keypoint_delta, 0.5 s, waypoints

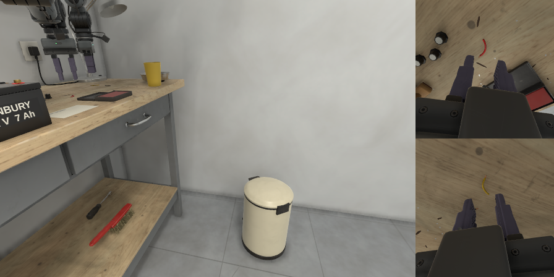R -543 79 1050, -1 100 0, -33 0 94, 31. L -501 80 795, 0 100 0, 91 0 42, 32. Base. Camera 1052, -1 39 92, 100 3 0

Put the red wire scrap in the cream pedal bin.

R499562502502500499500500499 L496561499501499502502499501 B500500500
